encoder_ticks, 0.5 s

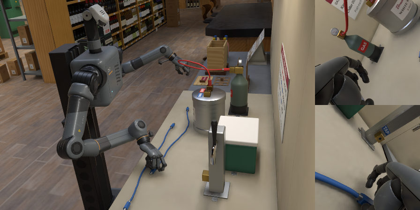R joints -10 48 -53 124 -27 -98 89, 349 -273 10, -4 -35 -94, 82 -54 17, 18, tips 17 23 108, 26 70 109, 6 44 75, -13 40 66. L joints -21 47 36 115 73 -66 -47, 444 551 192, 29 22 -93, -83 54 -13, 18, tips 17 -22 108, 26 -70 109, 6 -44 75, -13 -40 66. Torso joints 681. Base. Camera 611 -1353 872, -18 89 -42, 98 16 -9
1938,2592,1441,3455,1735,935,3056,18,17,23,108,26,70,109,6,44,75,-13,40,66,1805,2584,2453,3355,2875,1294,1508,18,17,-22,108,26,-70,109,6,-44,75,-13,-40,66,681,0,0,2048

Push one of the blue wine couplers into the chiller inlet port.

1938,2591,1423,3440,1727,940,3076,18,17,22,107,26,70,109,6,44,75,-13,40,66,1805,2583,2451,3354,2873,1294,1509,18,17,-22,108,26,-71,110,6,-44,74,-13,-40,67,682,0,0,2048
